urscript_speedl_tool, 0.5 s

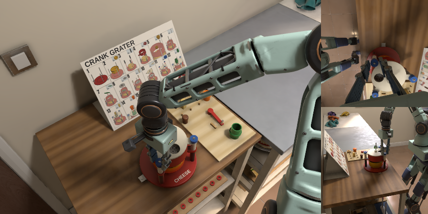R -40 725 393, 0 100 1, -77 0 64, 33. Base. Camera 889, -4 77 64, 100 5 0

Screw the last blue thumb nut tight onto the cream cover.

speedl(in_tool([0.001, 0.000, 0.001, 0.01, 0.00, -1.89]), a=5)
rq_move(222)
set_base([0.000, 0.000, 0.000])
